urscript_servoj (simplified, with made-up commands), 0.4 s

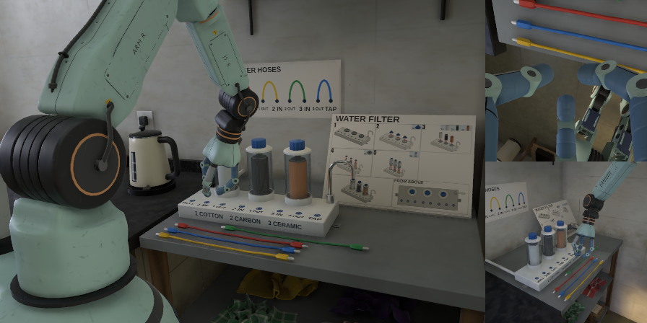R joints -18 33 107 35 40 86, 431 241 149, -11 37 -92, -12 -93 -36, 26, tips 0 -22 145, 18 10 145, -19 11 145. Torso joints 318. Base. Camera -201 -546 495, 66 70 -27, 71 -70 -6
servoj([-0.3090, 0.5833, 1.8714, 0.6036, 0.7014, 1.4927])
rq_move(208)
set_thumb([0.000, -0.022, 0.145])
set_index([0.018, 0.010, 0.145])
set_middle([-0.019, 0.011, 0.145])
set_torso([0.318])
set_base([0.000, 0.000, 0.0000])

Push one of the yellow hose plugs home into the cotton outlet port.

servoj([-0.3454, 0.7431, 1.9325, 1.0822, 0.6893, 0.7762])
rq_move(233)
set_thumb([0.000, -0.021, 0.147])
set_index([0.019, 0.010, 0.147])
set_middle([-0.018, 0.010, 0.147])
